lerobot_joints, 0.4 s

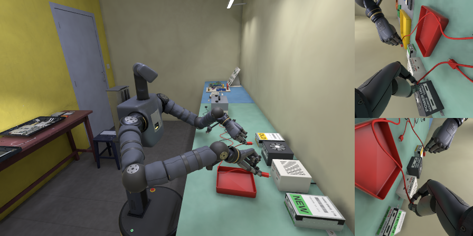R joints 73 61 -68 97 82 -37 -64, 668 -277 128, 77 -15 -62, 19 98 0, 0, tips 15 37 125, 16 54 126, 6 44 67, -10 41 60, -21 40 54. L joints 55 11 -46 99 29 -72 -37, 635 -23 121, 74 15 -66, -20 98 -1, 0, tips 15 -38 125, 16 -53 126, 6 -45 63, -10 -43 57, -22 -41 52. Torso joints 586. Base. Camera 524 -932 627, -26 89 -37, 97 25 -6
{"right_j1.pos": 73.1, "right_j2.pos": 61.2, "right_j3.pos": -68.4, "right_j4.pos": 96.7, "right_j5.pos": 81.8, "right_j6.pos": -37.2, "right_j7.pos": -63.7, "right_grip.pos": 0, "right_thumb_x.pos": 15.0, "right_thumb_y.pos": 37.3, "right_thumb_z.pos": 124.7, "right_index_x.pos": 16.2, "right_index_y.pos": 54.3, "right_index_z.pos": 125.7, "right_middle_x.pos": 6.2, "right_middle_y.pos": 43.8, "right_middle_z.pos": 66.8, "right_ring_x.pos": -10.2, "right_ring_y.pos": 41.3, "right_ring_z.pos": 59.5, "right_little_x.pos": -21.3, "right_little_y.pos": 40.2, "right_little_z.pos": 54.0, "left_j1.pos": 55.2, "left_j2.pos": 11.3, "left_j3.pos": -45.7, "left_j4.pos": 99.2, "left_j5.pos": 29.0, "left_j6.pos": -72.1, "left_j7.pos": -37.3, "left_grip.pos": 0, "left_thumb_x.pos": 15.1, "left_thumb_y.pos": -38.0, "left_thumb_z.pos": 125.2, "left_index_x.pos": 16.3, "left_index_y.pos": -53.0, "left_index_z.pos": 126.0, "left_middle_x.pos": 6.0, "left_middle_y.pos": -45.4, "left_middle_z.pos": 63.3, "left_ring_x.pos": -9.7, "left_ring_y.pos": -42.7, "left_ring_z.pos": 56.9, "left_little_x.pos": -21.7, "left_little_y.pos": -41.3, "left_little_z.pos": 51.8, "t1.pos": 586.4, "forward.pos": 0.0, "left.pos": 0.0, "turn_left.pos": 0.0}

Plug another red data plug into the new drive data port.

{"right_j1.pos": 68.1, "right_j2.pos": 61.8, "right_j3.pos": -62.3, "right_j4.pos": 85.4, "right_j5.pos": 109.1, "right_j6.pos": -42.9, "right_j7.pos": -99.6, "right_grip.pos": 0, "right_thumb_x.pos": 15.2, "right_thumb_y.pos": 42.8, "right_thumb_z.pos": 122.9, "right_index_x.pos": 17.2, "right_index_y.pos": 48.6, "right_index_z.pos": 123.8, "right_middle_x.pos": 6.1, "right_middle_y.pos": 44.0, "right_middle_z.pos": 66.1, "right_ring_x.pos": -10.4, "right_ring_y.pos": 41.7, "right_ring_z.pos": 58.9, "right_little_x.pos": -20.8, "right_little_y.pos": 40.2, "right_little_z.pos": 54.2, "left_j1.pos": 58.7, "left_j2.pos": 1.5, "left_j3.pos": -51.1, "left_j4.pos": 82.3, "left_j5.pos": 27.0, "left_j6.pos": -60.8, "left_j7.pos": -41.0, "left_grip.pos": 0, "left_thumb_x.pos": 16.0, "left_thumb_y.pos": -49.4, "left_thumb_z.pos": 121.4, "left_index_x.pos": 18.2, "left_index_y.pos": -41.9, "left_index_z.pos": 122.1, "left_middle_x.pos": 6.0, "left_middle_y.pos": -45.5, "left_middle_z.pos": 63.3, "left_ring_x.pos": -9.8, "left_ring_y.pos": -42.4, "left_ring_z.pos": 57.1, "left_little_x.pos": -21.3, "left_little_y.pos": -41.3, "left_little_z.pos": 52.3, "t1.pos": 586.9, "forward.pos": 0.0, "left.pos": 0.0, "turn_left.pos": 0.0}
